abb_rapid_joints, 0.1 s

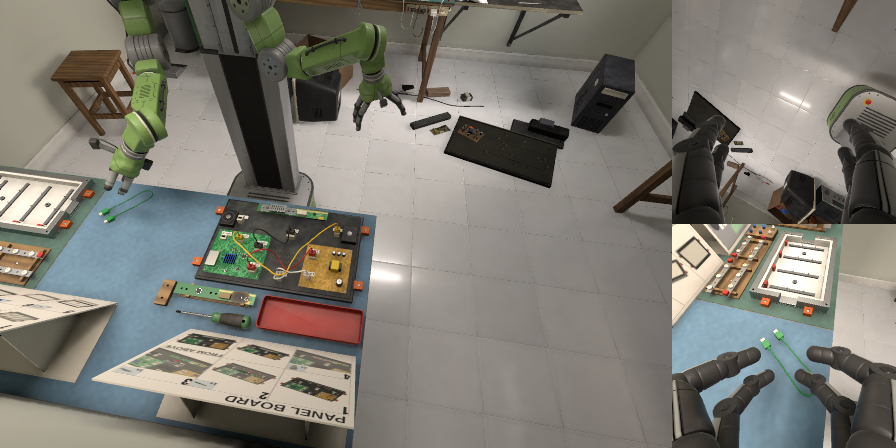R joints -25 -8 37 65 0 -123 -134, 485 -196 125, 18 -66 -73, -96 -28 2, 44, tips 18 -30 130, 18 30 131, -18 20 146, -18 -19 147. L joints 72 -19 28 111 42 -143 90, 127 524 175, -17 20 -96, 35 -90 -25, 126, tips 18 74 147, 18 -74 147, -18 -74 147, -18 74 147. Torso joints 814. Base. Camera 981 518 825, -55 -8 -83, -16 99 1
T_ROB_R: MoveAbsJ [-24.9,-8.3,37.3,64.8,-0.3,-123.4,-134.3], vmax, fine, tool0;
T_ROB_R: g_MoveTo 44.2;
T_ROB_R: Set_thumb [18.4,-30.0,130.4];
T_ROB_R: Set_index [18.4,30.2,130.8];
T_ROB_R: Set_middle [-18.4,19.9,146.2];
T_ROB_R: Set_ring [-18.4,-19.4,146.7];
T_ROB_L: MoveAbsJ [72.2,-19.1,27.6,110.7,42.5,-143.2,89.9], vmax, fine, tool0;
T_ROB_L: g_MoveTo 126.1;
T_ROB_L: Set_thumb [18.4,74.0,146.6];
T_ROB_L: Set_index [18.4,-74.1,146.5];
T_ROB_L: Set_middle [-18.4,-74.1,146.5];
T_ROB_L: Set_ring [-18.4,74.1,146.5];
Set_torso [813.8];
Set_base [0.0,0.0,0.0];

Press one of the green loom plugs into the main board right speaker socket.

T_ROB_R: MoveAbsJ [-27.2,-12.4,33.1,68.4,-16.0,-108.2,-145.3], vmax, fine, tool0;
T_ROB_R: g_MoveTo 43.9;
T_ROB_R: Set_index [18.4,29.6,130.2];
T_ROB_R: Set_middle [-18.4,19.3,145.8];
T_ROB_R: Set_ring [-18.4,-19.7,146.0];
T_ROB_L: MoveAbsJ [72.1,-19.1,27.6,110.7,42.4,-143.2,89.9], vmax, fine, tool0;
Set_base [0.1,0.2,0.0];
